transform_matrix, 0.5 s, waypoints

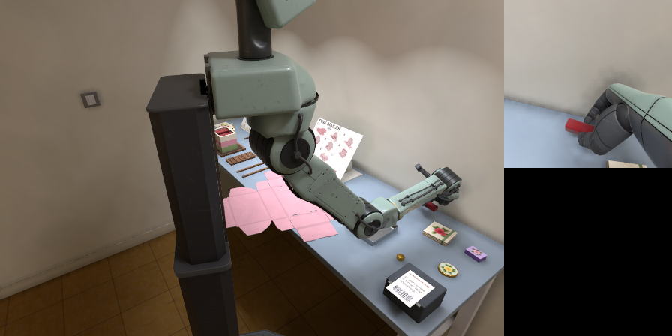R 764 283 66, -9 40 -91, 97 24 0, 9, tips 20 36 148, 21 74 150, 8 53 78, -14 51 69. Base. Camera -63 -571 824, 11 86 -50, 99 -16 -5
matrix: -0.216 0.972 -0.094 0.764 0.886 0.236 0.400 0.283 0.410 0.004 -0.912 0.066; gripper: 0.009; thumb: 0.020 0.036 0.148; index: 0.021 0.074 0.150; middle: 0.008 0.053 0.078; ring: -0.014 0.051 0.069
base: 0.000 0.000 0.000

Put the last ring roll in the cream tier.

matrix: -0.118 0.991 -0.069 0.624 0.894 0.136 0.426 0.398 0.431 -0.011 -0.902 0.131; gripper: 0.000; thumb: 0.020 0.042 0.147; index: 0.022 0.068 0.149; ring: -0.013 0.050 0.070
